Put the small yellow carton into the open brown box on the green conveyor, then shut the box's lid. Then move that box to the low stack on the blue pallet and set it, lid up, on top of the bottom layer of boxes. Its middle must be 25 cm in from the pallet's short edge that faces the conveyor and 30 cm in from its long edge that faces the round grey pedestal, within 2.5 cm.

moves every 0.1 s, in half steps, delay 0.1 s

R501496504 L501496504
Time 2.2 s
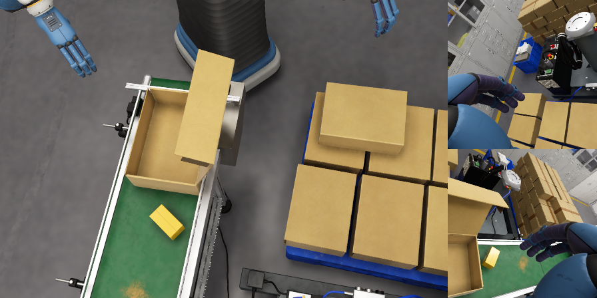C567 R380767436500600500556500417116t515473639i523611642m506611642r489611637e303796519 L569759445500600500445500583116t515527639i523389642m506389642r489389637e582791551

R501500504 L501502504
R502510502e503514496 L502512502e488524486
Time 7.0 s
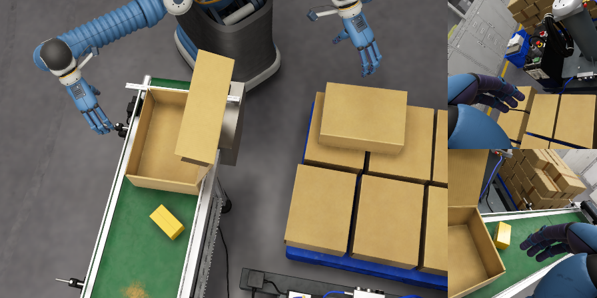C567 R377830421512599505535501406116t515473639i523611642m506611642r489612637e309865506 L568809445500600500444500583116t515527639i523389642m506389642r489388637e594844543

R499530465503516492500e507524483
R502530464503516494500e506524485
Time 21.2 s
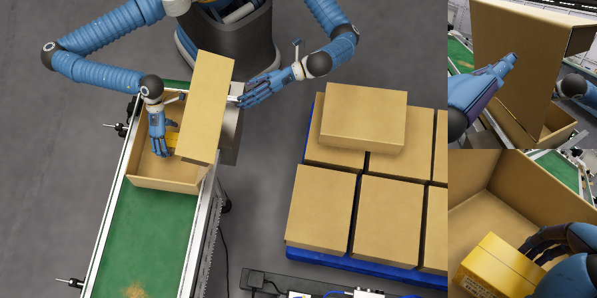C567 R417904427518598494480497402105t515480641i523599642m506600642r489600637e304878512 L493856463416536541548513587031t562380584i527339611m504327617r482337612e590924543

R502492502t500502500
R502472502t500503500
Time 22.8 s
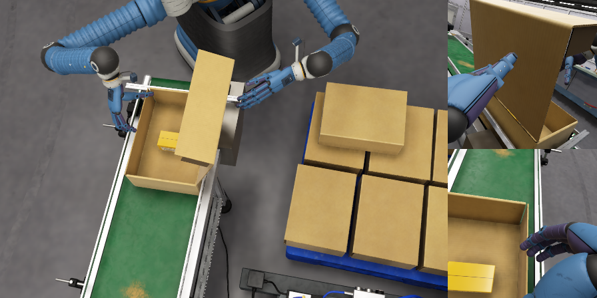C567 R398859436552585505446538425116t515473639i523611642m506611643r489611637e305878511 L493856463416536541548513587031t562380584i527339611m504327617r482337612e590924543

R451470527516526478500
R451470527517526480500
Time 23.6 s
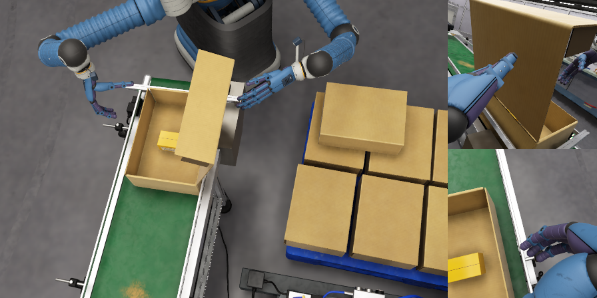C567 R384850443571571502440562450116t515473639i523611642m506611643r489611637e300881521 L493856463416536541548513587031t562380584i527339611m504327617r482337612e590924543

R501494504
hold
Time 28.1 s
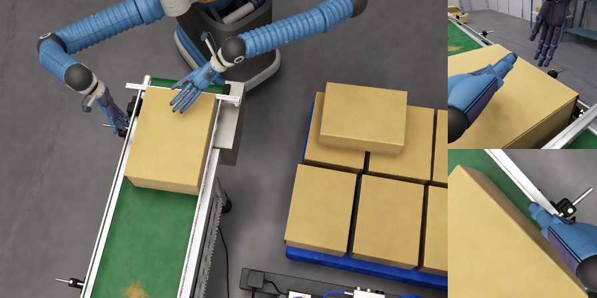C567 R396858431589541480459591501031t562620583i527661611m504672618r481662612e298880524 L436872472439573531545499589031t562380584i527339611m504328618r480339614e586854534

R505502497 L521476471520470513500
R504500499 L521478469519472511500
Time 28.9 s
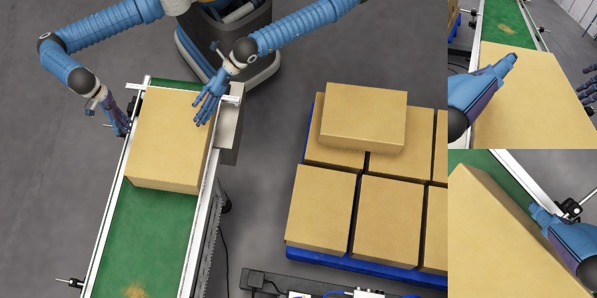C567 R398861429589541480459591502031t562620583i527661611m504672618r481662612e298880524 L444863456416552517505476597031t562380584i527339611m504328618r482337612e591844540

R504502499 L523480455517472511500
R506502499 L519484456518470513500
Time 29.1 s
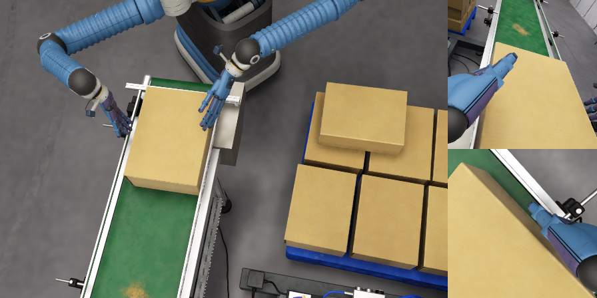C567 R398861428589541480459591501031t562620583i527661611m504672618r481662612e299880523 L446861451413547511496470595031t562380584i527339611m504328618r482337612e591841541

R506500499 L512494459518470513500
R504500499 L499508467519470511500
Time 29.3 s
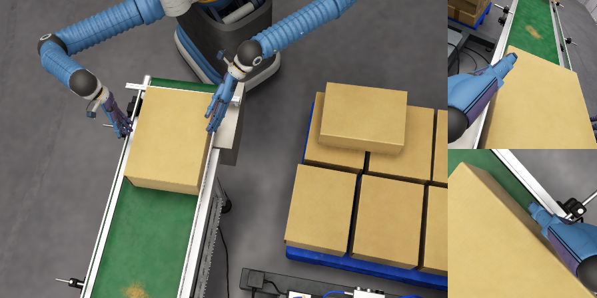C567 R399862428589541480459591502031t562620583i527661611m504672618r481662612e299881523 L448859445409542505488463592031t562380584i527339611m504328618r482337612e590838542

R504502499 L488522474519470511500e467470493
R504502499 L475536482517472511500e461472490
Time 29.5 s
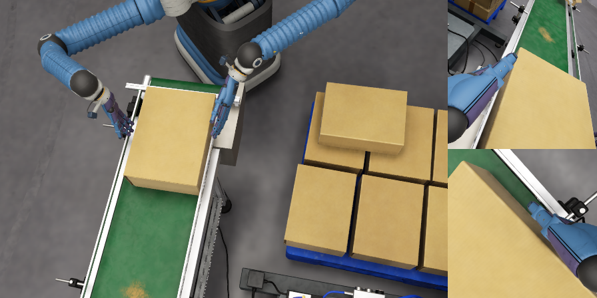C567 R399863428589541480459591502031t562620583i527661611m504672618r481662612e299881523 L449860441408538498480456587031t562380584i527339611m504328618r482337612e589836542

R504500499 L469542489515476508500e456478485
R505502497 L473540494513480508500
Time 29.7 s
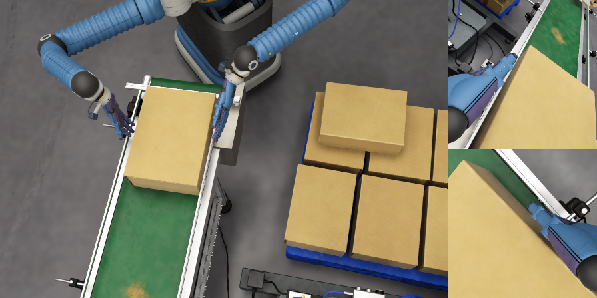C567 R400863427589541480459591501031t562620583i527661611m504672618r481662612e299880522 L446864438407534490473449582031t562380584i527339611m504328618r482337612e585832541

R507500497 L476530496509484506500
R514498498 L478516501506490503500
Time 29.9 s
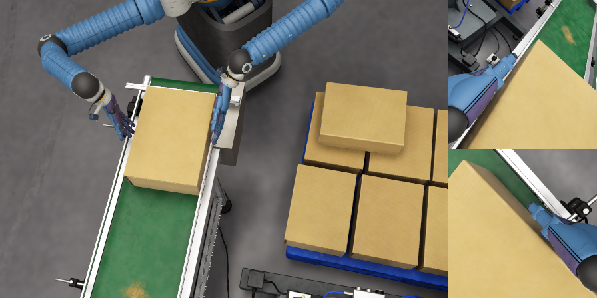C567 R400864426589541480459591502031t562620583i527661611m504672618r481662612e299880522 L443868437406532485469444577031t562380584i527339611m504328618r482337612e581830540

R523496497 L475504506
R527496496 L476496508
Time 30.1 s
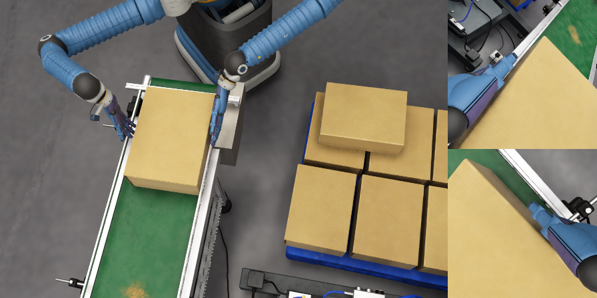C567 R401864426589541480459591502031t562620583i527661611m504672618r481662612e299880521 L441871436407531482467442574031t562380584i527339611m504328618r482337612e579829539

R525496498 L478496509e482518483
R518496499m500501499 L483496507e489532480
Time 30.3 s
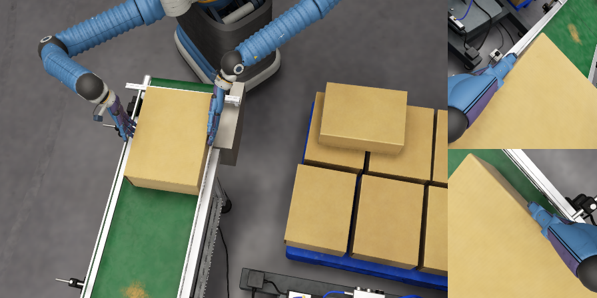C567 R404864426589541480458591502032t562620583i527661610m504674616r481663611e300880520 L438871437407531482466442574031t562380584i527339611m504327617r482337612e577828539

R516494499 L485494506m500502502r500501501e491534480
R512478500i500497504r500498503 L489478506i500503503e492522487
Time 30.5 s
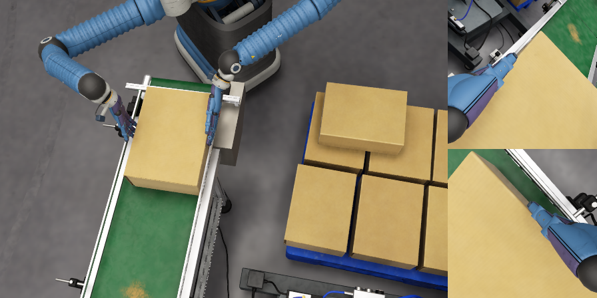C567 R405864425588542480457590502034t562620583i527663608m504676614r481665609e301879518 L437871437407532481465442574034t562380584i527337608m504325615r481335610e577830538

R508458501i500496505m500497503 L491458505i500503504m500504504e491508493
R508436503 L495436505i501504505m500505506r501504504e492500497
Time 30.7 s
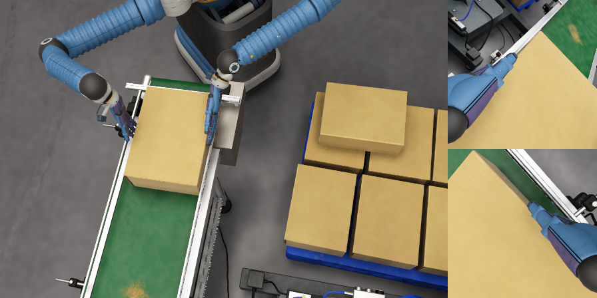C567 R406863425588543480456590502035t562620583i527665606m504677612r481666607e302879517 L436870437407532480464442573034t562380584i526336607m504325614r481334609e576831537

R508420503i501495506m500496504r501494507 L495420507r501504505e490492498
R508416503i501494507m500494507r501494507 L495416507i501505506m501505506r501505506e486490498
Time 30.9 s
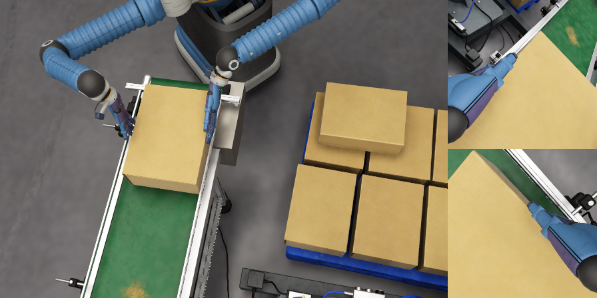C567 R406857425588543480456590502035t562620583i527664607m504677612r481666608e303879514 L436864436407532480464442573034t562380584i526337608m504325614r481335609e576829538

R508420501m501494507r501493508 L493420507i501506506m501506507r501505506e484490498
R508438501i501493508m501494506r501493508 L493438505i501506507r501506506e486488500
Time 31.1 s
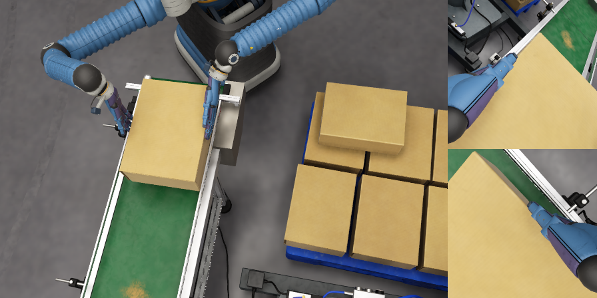C567 R406849425588543480456590502034t562620583i527664607m504676613r481666609e306877509 L436855437407532480464442573034t562380584i527337608m504325614r481335609e575825539

R508452501i500492508m500493507r501493508 L491452505i501506507m501506507r501506506e484490498
R508470501i500492508r501493509 L489470506i501506507m501506507r501506506
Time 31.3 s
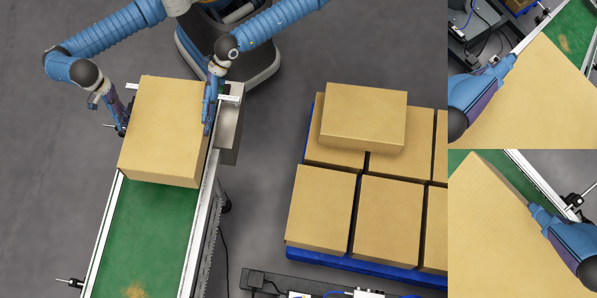C567 R406843425588544480456590502033t562620583i527663609m505675614r482665610e308876505 L437849436408533480464442573033t562380584i527338609m504326615r481336610e574822541

Ri500493508m500493508r500493508 Lm501507508
Ri500493508 Li501507507m500507508r501506507
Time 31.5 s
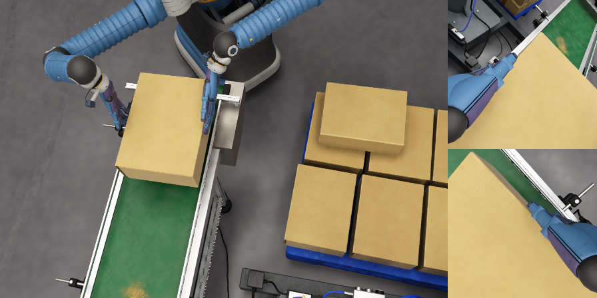C567 R405839425588544480456590502032t562620583i527661610m505673615r482664611e310875503 L436846436408533479463443573033t562380584i527338609m504326616r482336610e574819542

Rm499496505r500495506 Lm500507508
Rm499495506r500494506 Li500507507r501506507
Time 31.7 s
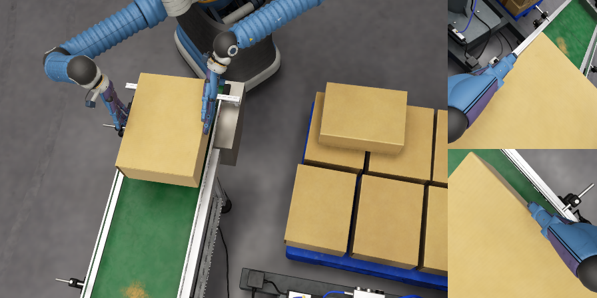C567 R405840425588544480456590503032t562620583i527661610m505673616r482663612e310875503 L437846436408533479463443573032t562380584i527338610m505326616r482336610e574819542

R510494504m499493508r500493507 L488496510i500506507m500507508r501506507
Rr500492508 Li500507508m500507508r501506507
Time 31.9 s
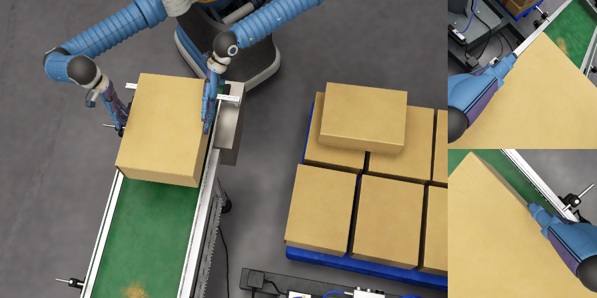C567 R405839425588544480455590502032t562620583i527661610m504673615r482664611e310875503 L437846436408533479463443573032t562380584i527339610m505327617r482337611e574819542

Ri500493508r500493507
R512496500m500493508 L491496507i500507508m500507507
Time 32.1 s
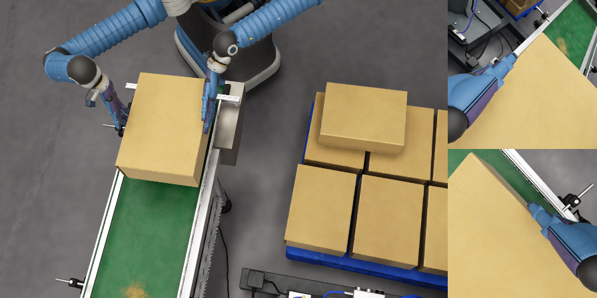C567 R405839425588544480455589502032t562620583i527661611m504673616r482663612e310875503 L437846436408533479462443573032t562380584i527339610m504327617r482337611e574819542

R531496497 L508496503m500506506r501506507
R556494493 L533498499m500506506r501506507
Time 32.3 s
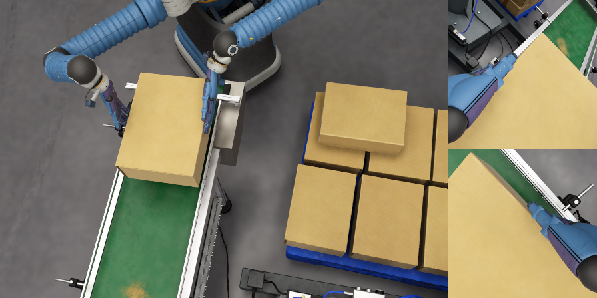C567 R405840425587544480455589502031t562620583i527661611m504673617r482663612e310875503 L437846436408533479462443573032t562380584i527339611m504327617r482337612e574819542

R585494487m500493508 L562498494m500507507
R606496484497498491500 L583496489e557556501
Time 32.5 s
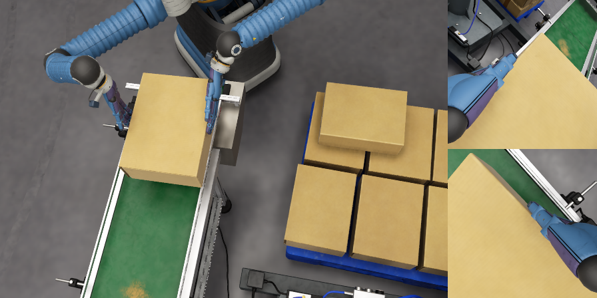C567 R410839424587544480455589502031t562620583i527661611m504673617r482663612e312874500 L441846436408533479462443573032t562380584i527339611m504327617r482337612e577820543

R616496482i500493506 L591496488r500505506
R618496482m500492508 L593496488
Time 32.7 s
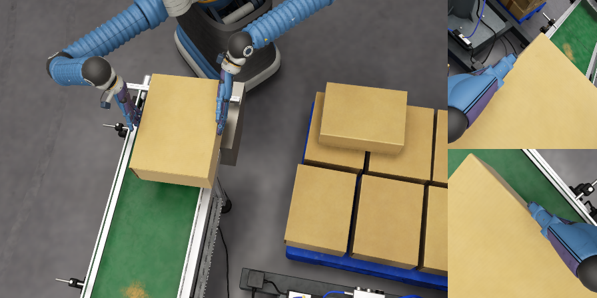C567 R420839423587545481455589502031t562620583i527661611m504673617r482663612e316873495 L451846434408533478462443573031t562380584i527339611m504328617r482337612e583823545

R619494480r501494507 L595494489m500507508r500505505e560562507
R619494480i499493508e551484447 L595496487r501506506
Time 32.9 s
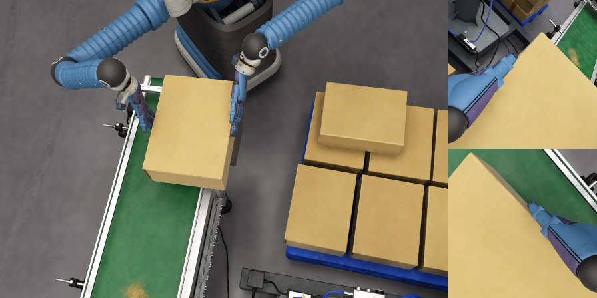C567 R431840421587545481455589502031t562620583i527660611m504673617r482663612e322871488 L462846432408533478462443573032t562380584i527339611m504327617r481336612e590827548

R619496480i499492508 L595496487501506506500
R618496482 L595498487m500508508r501506506
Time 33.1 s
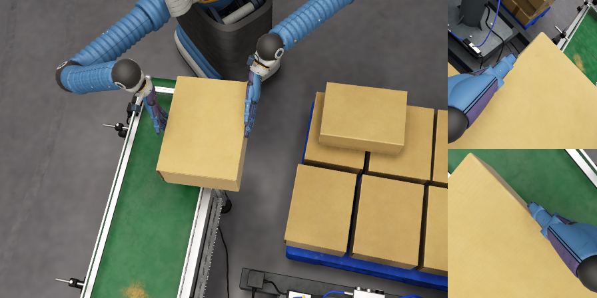C567 R442840419587545481455589502031t562620583i527660611m504672617r482663612e328869482 L474846431408533478462443573032t562380584i527339611m504327617r481337612e596830551

R621498481i500494507 L595500487r501507506
R621494481 L596498485
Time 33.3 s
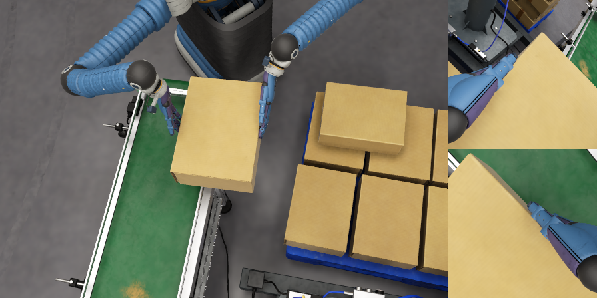C567 R451839418587545481455589502031t562620583i527660612m504672618r482662613e335867476 L482846429408533478462443573032t562380584i527339611m504327617r482337612e602833553

R620494483i500493507e569488448 L595496487e535562508
R618496482i499494506e568484456 L593496488r501508508e534556505
